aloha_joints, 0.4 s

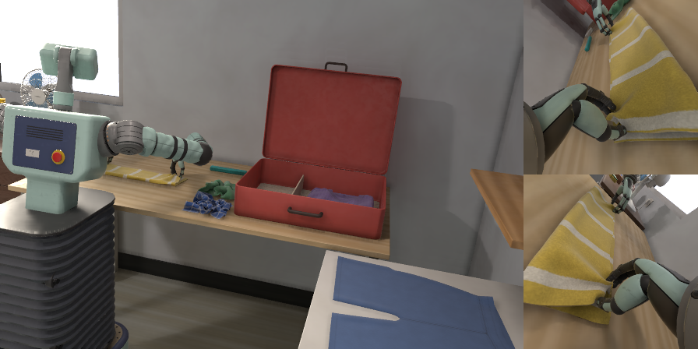R joints 65 54 -52 73 115 -65 -25, 613 -212 22, 0 1 -100, 45 89 1, 30, tips 13 22 104, 18 65 105, 4 65 105. L joints 70 47 -56 63 119 -67 -30, 636 185 22, 0 0 -100, -40 92 0, 31, tips 13 -17 104, 18 -61 105, 3 -61 105. Torso joints 184. Base. Camera -1387 -1005 748, 93 19 -31, 22 -97 8
[1.227, 0.827, -0.972, 1.105, 2.073, -1.175, -0.521, 0.39, 0.013, -0.017, 0.104, 0.018, -0.061, 0.105, 0.003, -0.061, 0.105, 1.126, 0.939, -0.912, 1.276, 2.015, -1.135, -0.438, 0.37, 0.013, 0.022, 0.104, 0.018, 0.065, 0.105, 0.004, 0.065, 0.105, 0.184, 0.000, 0.000, 0.000]

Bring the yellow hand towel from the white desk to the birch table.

[1.229, 0.832, -0.972, 1.108, 2.078, -1.181, -0.518, 0.40, 0.013, -0.017, 0.104, 0.018, -0.062, 0.105, 0.003, -0.061, 0.105, 1.139, 0.952, -0.936, 1.282, 2.032, -1.124, -0.440, 0.01, 0.014, 0.038, 0.099, 0.018, 0.051, 0.102, 0.003, 0.058, 0.104, 0.186, 0.000, 0.000, 0.000]
